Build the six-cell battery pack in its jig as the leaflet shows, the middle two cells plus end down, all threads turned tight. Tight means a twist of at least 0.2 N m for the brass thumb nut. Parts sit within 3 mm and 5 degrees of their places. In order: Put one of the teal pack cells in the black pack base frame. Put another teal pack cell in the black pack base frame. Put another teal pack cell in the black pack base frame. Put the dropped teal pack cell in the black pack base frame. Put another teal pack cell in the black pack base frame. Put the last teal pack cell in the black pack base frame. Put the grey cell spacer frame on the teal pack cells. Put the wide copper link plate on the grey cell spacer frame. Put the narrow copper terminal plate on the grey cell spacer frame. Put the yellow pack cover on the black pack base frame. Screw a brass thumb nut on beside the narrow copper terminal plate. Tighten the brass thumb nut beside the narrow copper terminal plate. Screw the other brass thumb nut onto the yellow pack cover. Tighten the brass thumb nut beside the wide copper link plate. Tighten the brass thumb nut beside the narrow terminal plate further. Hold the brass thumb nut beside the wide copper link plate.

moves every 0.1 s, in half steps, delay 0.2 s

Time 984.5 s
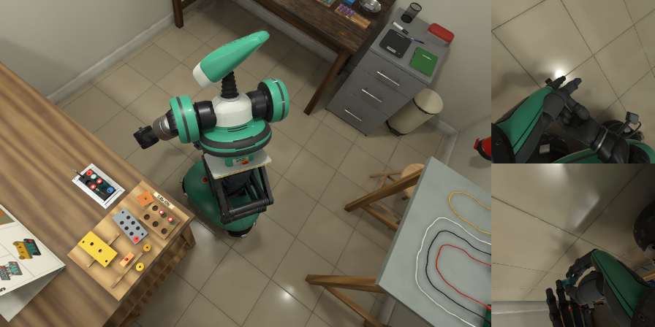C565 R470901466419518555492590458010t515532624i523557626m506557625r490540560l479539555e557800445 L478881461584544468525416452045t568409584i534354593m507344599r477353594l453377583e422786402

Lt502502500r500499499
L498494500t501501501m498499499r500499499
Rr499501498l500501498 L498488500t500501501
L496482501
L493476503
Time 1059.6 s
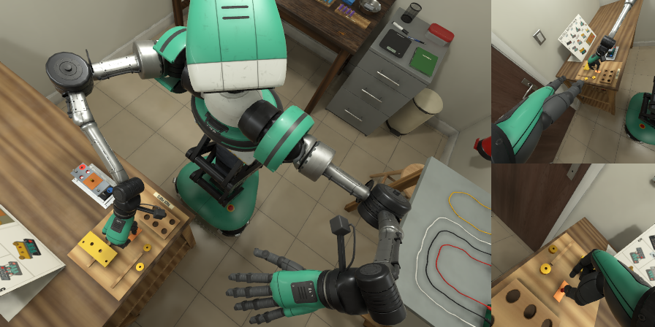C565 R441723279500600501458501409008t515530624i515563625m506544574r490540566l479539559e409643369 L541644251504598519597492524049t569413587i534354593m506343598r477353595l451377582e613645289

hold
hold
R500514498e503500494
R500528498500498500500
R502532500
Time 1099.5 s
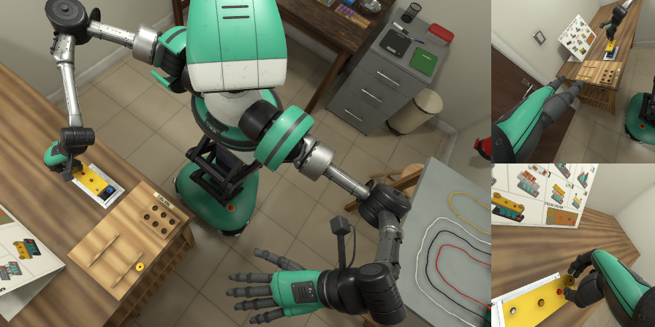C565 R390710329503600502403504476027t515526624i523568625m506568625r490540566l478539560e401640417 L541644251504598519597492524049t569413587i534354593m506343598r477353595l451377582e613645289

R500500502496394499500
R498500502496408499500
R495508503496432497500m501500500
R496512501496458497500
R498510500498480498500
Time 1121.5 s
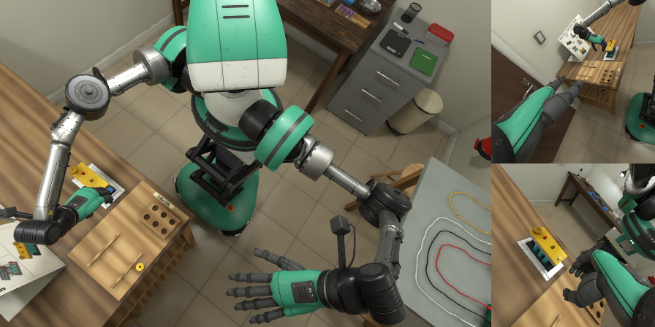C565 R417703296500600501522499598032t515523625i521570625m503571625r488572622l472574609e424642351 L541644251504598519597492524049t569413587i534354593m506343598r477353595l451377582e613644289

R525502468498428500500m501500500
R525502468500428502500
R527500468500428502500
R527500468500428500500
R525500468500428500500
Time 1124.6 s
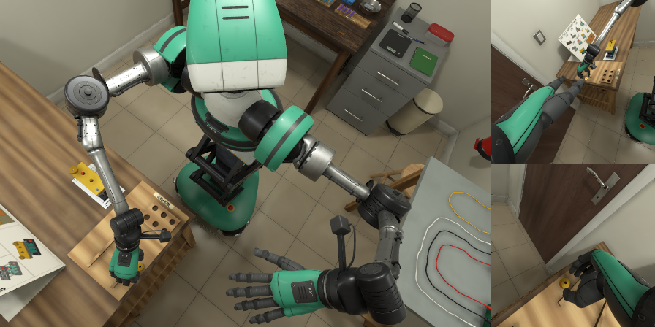C565 R450724255500600501484501401032t515523625i521570625m504571625r488572622l472574609e422644352 L541644251504598519597492524049t569413587i534354593m506343598r477353595l451377582e613645289

R498528500499500506500
R500526500
R500516500498500502500
R500508500
hold
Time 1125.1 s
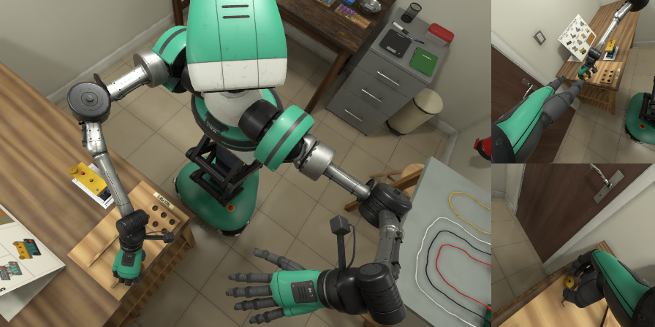C565 R449730255495600500484499401032t515523625i521570625m504571625r488572622l472574609e422649351 L541644251504598519597492524049t569413587i534354593m506343598r477353595l451377582e613644289

hold
hold
Rt500506500i500497501m500495500r500495500l500495500
hold
Rt500506500i500496500m500495500r500495500l500495500
Rt500505500i500494500m500495500r500495500l500495500
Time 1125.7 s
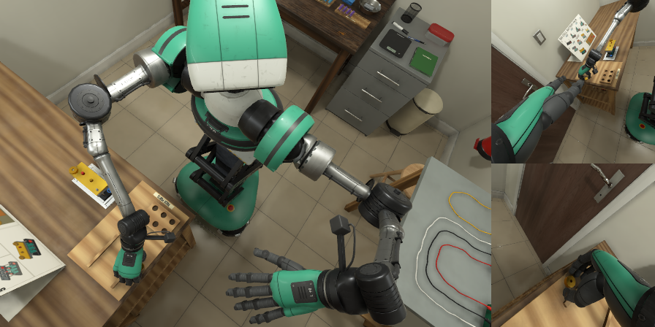C565 R449731255495600499484498401026t515527625i521569626m504568625r488568622l472570609e423649351 L541644251504598519597492524049t569413587i534354593m506343598r477353595l451377582e613644289

Rt500505500i500494500m500495500r500495500l500494500
Rt500503500i500494500m500495500r500495500l500494500
Rt500500499i500500499r500495500l500494500
Rt500508498i500495498m500499499r500495500
Rt501514496i500493498m500499499
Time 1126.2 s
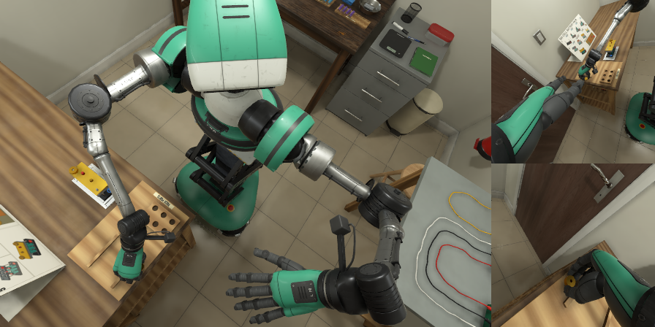C565 R449731255495600499484498401019t515529625i521564626m504562626r488562622l472563609e423649351 L541644251504598519597492524049t569413587i534354593m506343598r477353595l451377582e613644289

Rt501518495i500491498m500498499
R500490500t502516495m500496498
R500476500i499490497l501499500
R500452502t502514496i499489497m500495498
R499426504
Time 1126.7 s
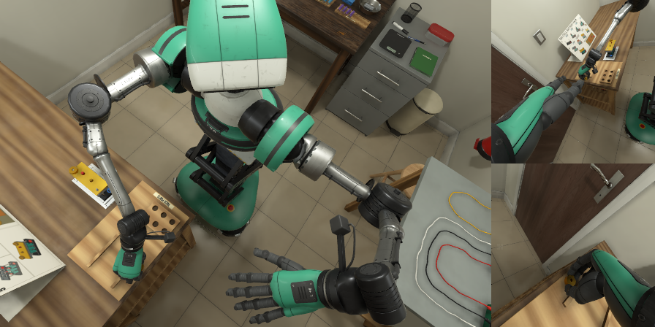C565 R449730255495600499484498401016t515532624i522565626m504563625r488557622l472560609e422649351 L541644251504598519597492524049t569413587i534354593m506343598r477353595l451377582e613644289

R494406509
R486400522502500498500
R475410543502498498500
R462430563
R449454577500498498500
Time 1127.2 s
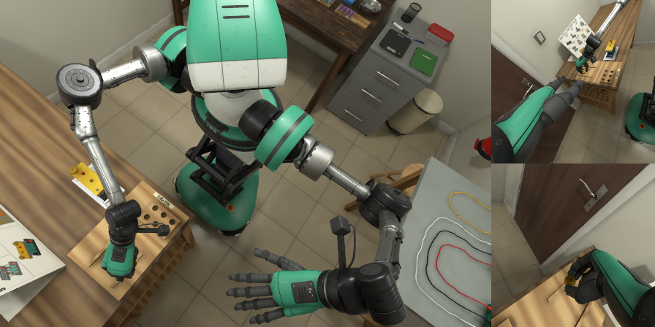C565 R447707260495600499484499401016t515532624i521564626m504563625r488557622l473559609e417637359 L541644250504598520597492524049t569413587i534354593m506343598r477353595l451377582e613644289

R444478586
R441496592503498496500
R440504594e462498597
R440506594502498498500
R441504592502496498500
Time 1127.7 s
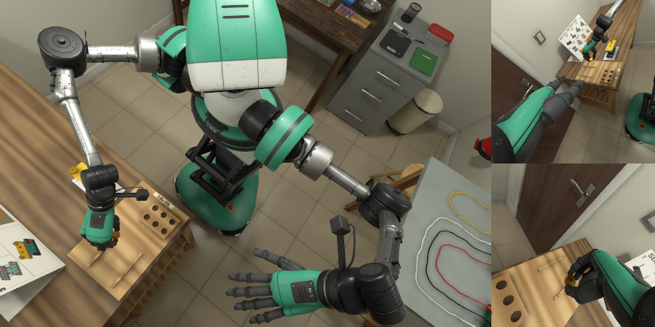C565 R434701279497600499486499401016t515532624i521564626m504563625r488557622l473559609e407633378 L541644251504598519597492524049t569413587i534354593m506343598r477353595l451377582e613644289

R441506592
R441506592503498496500
R443508590503498496500
R446512585
R457520566502498498500
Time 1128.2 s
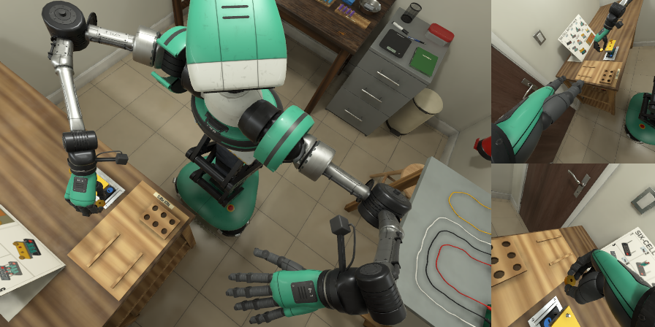C565 R418702302499600500488500401016t515532624i521564626m504563625r488557622l473559609e400637405 L541644251504598519597492524049t569413587i534354593m506343598r477353595l451377582e613645289

R476530537e505514535
R492528513
R498514502502500500500
Rt503514496
hold
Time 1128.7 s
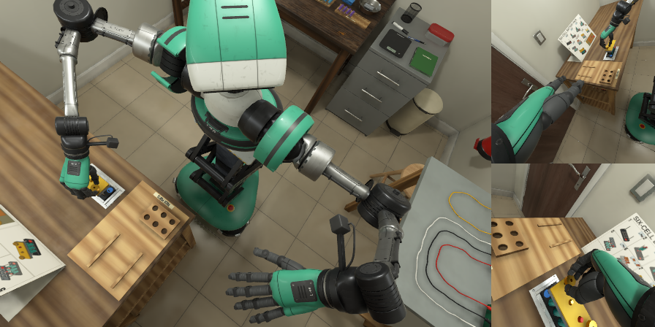C565 R411708314500600501489501401016t515532624i521564626m504563625r488557622l473559609e401643420 L541644250504598519597492524049t569413587i534354593m506343598r477353595l451377582e613645289

hold
R500500502500500498500
R497502504498500498500
R497502504498500498500
R499502504
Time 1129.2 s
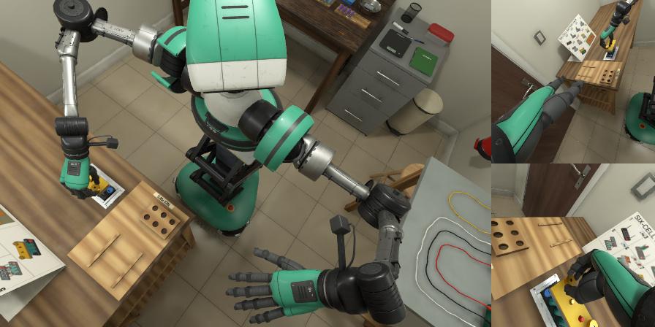C565 R411708314501600501489501401016t516532624i521564626m504562625r488557622l473559609e401643420 L541644251504598519597492524049t569413587i534354593m506343598r477353595l451377582e613645289

R502502500
hold
R502500498
R501500496
R498500498
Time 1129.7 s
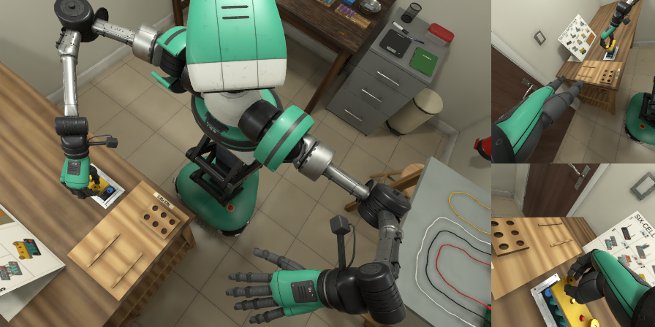C565 R411708314502600500489501401016t516532624i521564626m504562625r488557622l473559609e401643421 L541644251504598519597492524049t569413587i534354593m506343598r477353595l451377582e613645289

R496502499
R497502504
hold
R502502502
R502504500
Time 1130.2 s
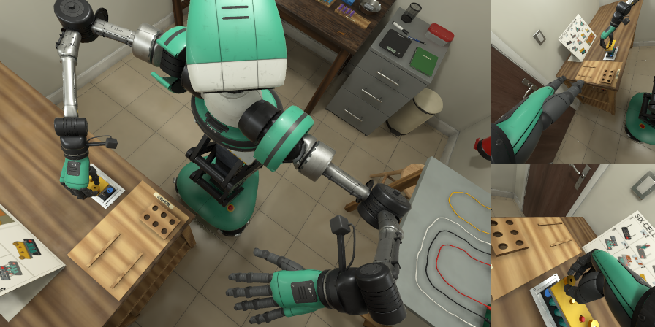C565 R411709314502600500489501401016t516532624i521565626m504562625r488557622l473559609e401643421 L541644251504598519597492524049t569413587i534354593m506343598r477353595l451377582e613645289

hold
hold
hold
R502504500500506500500t502520493i499485495m500495498
R504508501500514500500t502522492i499484495
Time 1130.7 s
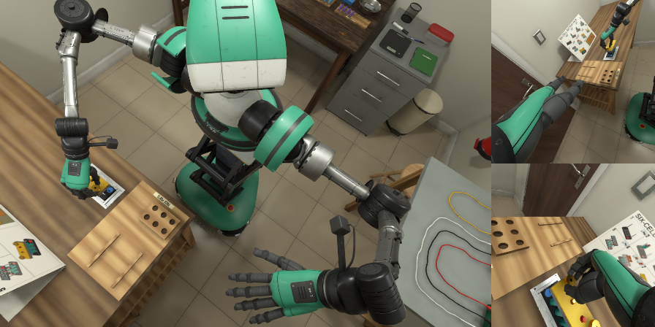C565 R411709314501600500489501401016t516532624i521564626m504562625r488557622l473559609e401644420 L541644251504598519597492524049t569413587i534354593m506343598r477353595l451377582e613645289

R504508501500524500500t502523492m500494498r500499500
R502504500500538500500
R502500500502566500500e492502474
R502500500502592498500 Le502496502
R502500498502606500500i498484494m501493497
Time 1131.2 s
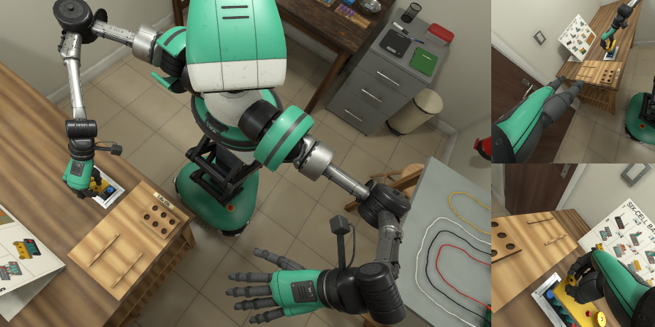C565 R411711314502600500467501406015t514533624i522564626m504562625r488557622l473559609e400644419 L541644251504598519597492524049t569413587i534354593m506343598r477353595l451377582e613645289

R500500498502612500500
R500500498502614500500
R500500498502614500500e512484386
R500500498504614501500
R498500498504614499500e527494397
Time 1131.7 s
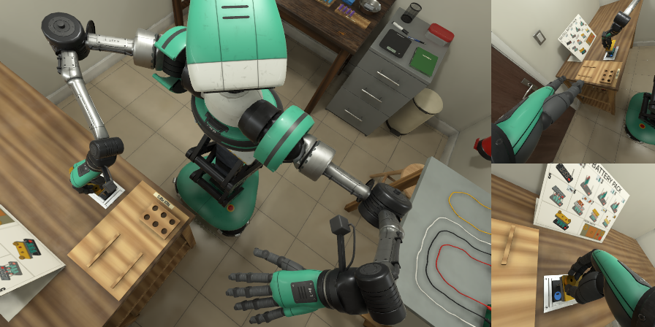C565 R411711314502600499404502474016t514532624i520564626m504562625r488556622l473559609e400641399 L541644251504598519597492524049t569413587i534354593m506343598r477353595l451377582e613644289

R498500500504612499500e533480408
R498500500504612499500e537472419
R498498500502614498500
R496498499502614500500
R496498499502612498500t505523491i500485495m500494498
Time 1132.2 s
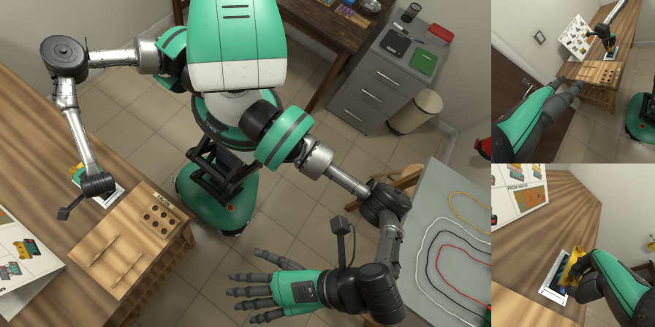C565 R411711313501600500427501568016t514532625i520564625m504562625r488556622l473559609e407637375 L541644251504598519597492524049t569413587i534354593m506343598r477353595l451377582e613644289

R496498501502612498500
R498498502500612498500
R498498502500612500500
R497498504500612500500
R497498504500612498500e478512537
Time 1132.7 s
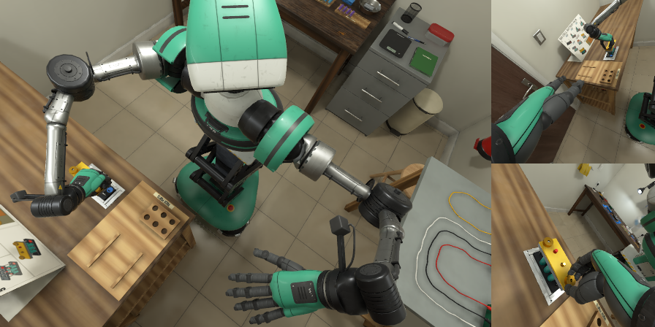C565 R410711313501600500529499596015t515532624i521564626m504562625r488556622l473559609e409646368 L541644250504598519597492524049t569413587i534354593m506343598r477353595l451377582e613644289

R497498504500612498500
R497498504500614500500
R499498504500614500500
R499498504498612498500e472494599
R499498504498612498500
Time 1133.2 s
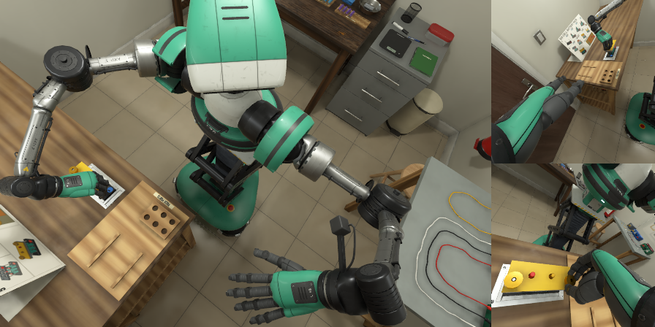C565 R410711314501600501597499526015t515532624i521564626m504562625r488556622l473559609e402648382 L541644250504598519597492524049t569413587i534354593m506343598r477353595l451377582e613645289

R501498504500614500500
R502500502500614500500
R502498502498612500500
R504498503498602502500
R504498503500592502500e512474563
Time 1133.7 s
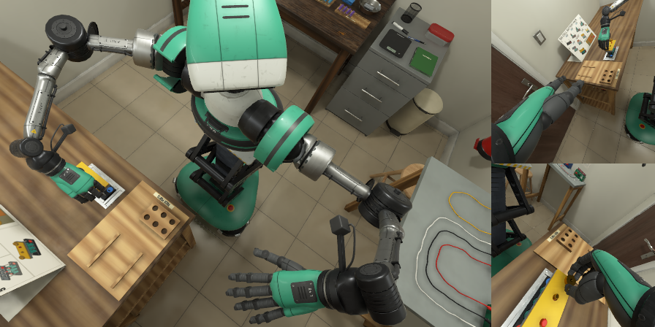C565 R410711314502600502579500439015t515533624i521564626m504562625r488556622l473559609e399646403 L541644251504598519597492524049t569413587i534354593m506343598r477353595l451377582e613644289

R504498501498574500500
R502498500498542500500
R502498500
hold
hold
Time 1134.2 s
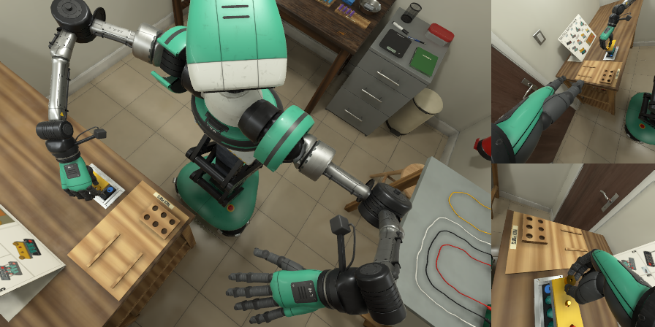C565 R411711314502600501528500404015t515532624i521564626m504562625r488556622l473559609e400641418 L541644251504598519597492524049t569413587i534354593m506343598r477353595l451377582e613644289

R502500498498496502500t502514496i499490497m501496499
R503500496498494500500t500502500i500498500m500499500
R503500496500490500500t500499500i500501500m500501500r500501500l500501500
R502500498500486500500t500499500i500502500m500502500r500502500l500502500
R502498500500476500500t500499499i500503500m500503500r500503500l500503500
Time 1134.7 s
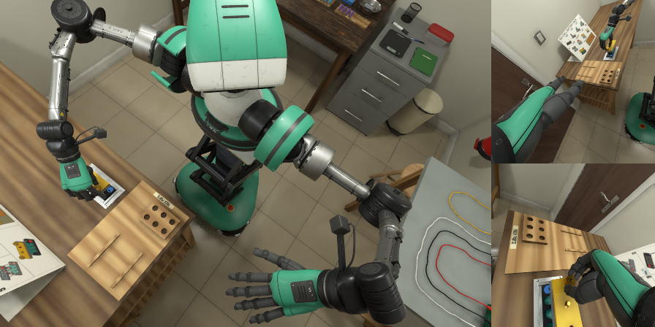C565 R411711314502600500531499405017t515530625i521564626m504562625r488556622l473559609e400642418 L541644251504598519597492524049t569413587i534354593m506343598r477353595l451377582e613644289

R500496500500460500500t500499499i500503500m500503500r500503500l500503500
R498498500500432502500t500495499i500504500m500505500r500509500l500508500
R498500500500408502500t500495500i500502500r500509500l500508500
R498500500500394500500t500497500r500508500l500508500
R498498498498390498500i500499500e501508403
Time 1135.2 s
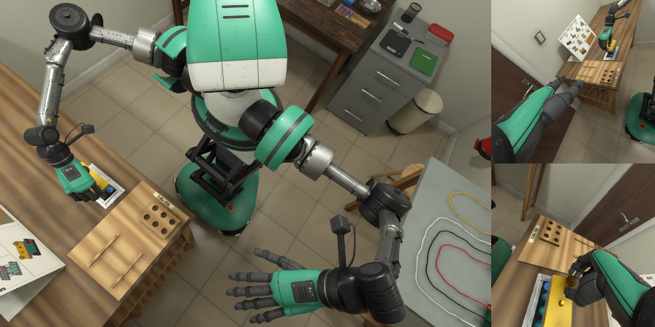C565 R411711314501600501573500431028t515525624i521569626m504568625r488565622l473567609e399645409 L541644251504598519597492524049t569413587i534354593m506343598r477353595l451377582e613644289

R498498498498390500500
R498498500500392502500
R498500500500392502500
R498500500500390502500
R500500500502390502500
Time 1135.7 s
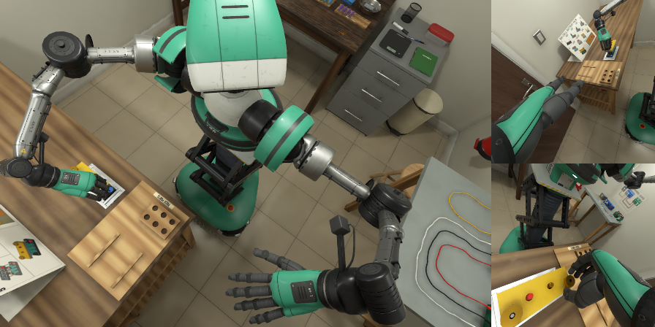C565 R410710314502600499598498522029t515525624i521568626m504568625r488569622l473571609e402648384 L541644251504598519597492524049t569413587i534354593m506343598r477353595l451377582e613644289

R500500500501390504500e531488430
R500500500499390504500e531468446
R498498500499392504500
R498498500499392504500e525454472
R498500500499390504500
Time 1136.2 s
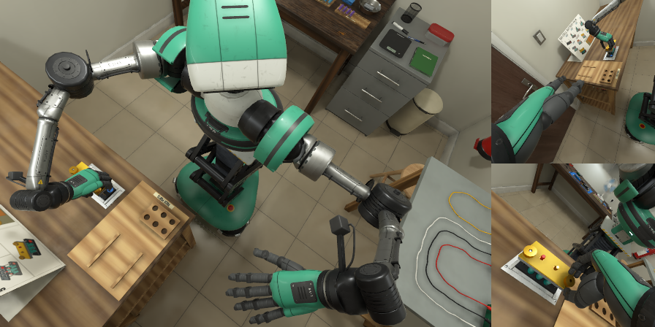C565 R411710314503600500535500594029t515525624i521568626m504568625r488569622l473571609e409644368 L541644250504598519597492524049t569413587i534354593m506343598r477353595l451377582e613645289

R498498500499390504500e510456502
R500500500500390502500
R500498500500392502500
R502498502498392502500
R502498502498392502500
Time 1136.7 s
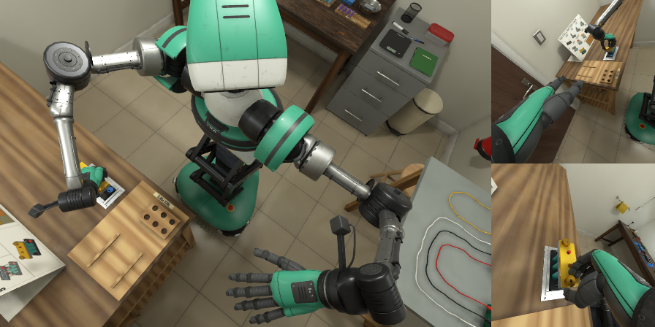C565 R411711313502600500449501586029t515525624i521568626m504568625r488569622l473571609e411635368 L541644251504598519597492524049t569413587i534354593m506343598r477353595l451377582e613644289

R502500502498392500500
R502500500500392500500
R502500502498392502500
R502500502498392502500
R502500502498392500500e474530609
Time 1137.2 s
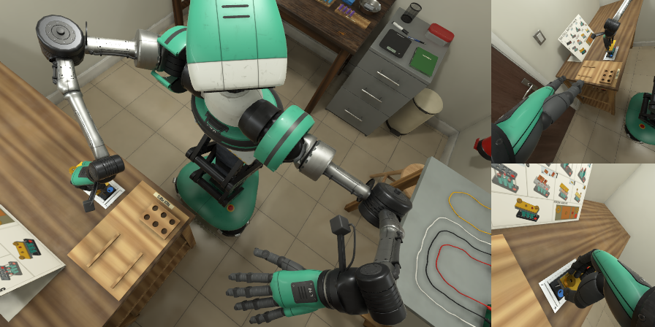C565 R411711314502600501400502506029t515525624i521568626m504568625r488569622l473571609e406630383 L541644251504598519597492524049t569413587i534354593m506343598r477353595l451377582e613644289

R500498502498392500500
R498500502498394500500e487550609
R498498502496400499500
R497500504498406498500
R496500501498422498500
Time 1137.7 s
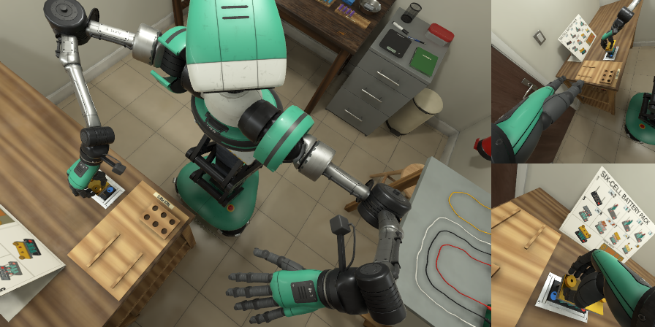C565 R412711314501600501446502416029t515525624i521568626m504568625r488569622l473571609e400639414 L541644251504598519597492524049t569413587i534354593m506343598r477353595l451377582e613645289

R494502499496444499500e500524522
R496504497496466499500
hold
hold
R500500502500500498500i500498500m500499500r500499500
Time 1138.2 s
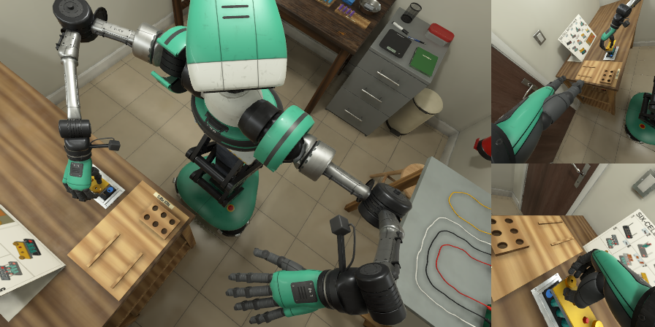C565 R411711314501600500489500401029t515525624i521568626m504568625r488569622l473571609e401643420 L541644251504598519597492524049t569413587i534354593m506343598r477353595l451377582e613644289

R498500502500496498500t500504501i500494500m500495500r500495500l500495500
R498500502500490500500i500494500
R498500502500488500500t500504500i500493500m500495500r500495500l500495500
R500500502500492500500t500506500i500498500m500495500r500495500l500495500
R500500502500502500500t500506500i500499499m500495500r500495500l500495500
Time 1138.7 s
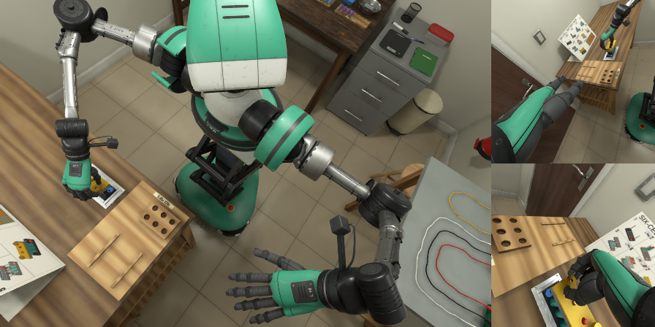C565 R411711314501600500494500400021t515528625i521564626m504564625r488565622l473567609e401643420 L541644251504598519597492524049t569413587i534354593m506343598r477353595l451377582e613644289

R502500502502516500500t500504499i500494498m500499499r500493500l500493500
R502502502502544498500t501511496i499489497m500497498l500494500e495510493
R502502500502572500500t502516494i499486496m501495497
R500500500502590500500t502518494i499486496m501493497
R500500500500602500500t503519493i499485495
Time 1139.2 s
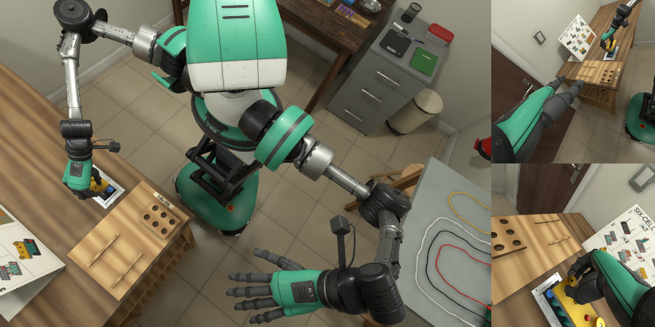C565 R411711314502600501468502405016t515531624i521563626m504563625r488556622l472558610e400644419 L541644251504598519597492524049t569413587i534354593m506343598r477353595l451377582e613645289

R500500500500608500500t503520493i499485495m500492497
R500500500502610500500
R500498500504610501500i498485495
R500498500504610501500
R500500500504608501500
